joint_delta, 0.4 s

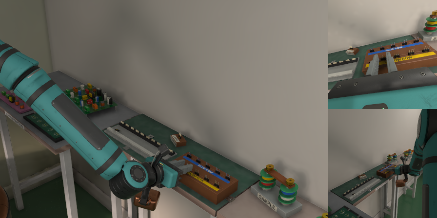R joints 14 29 104 97 59 49, 945 -24 55, 64 72 -26, 75 -67 0, 22. Base. Camera 959 -1019 764, -7 88 -46, 100 8 1

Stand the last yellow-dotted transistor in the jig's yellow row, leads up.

R492439518373432610500 B500500500
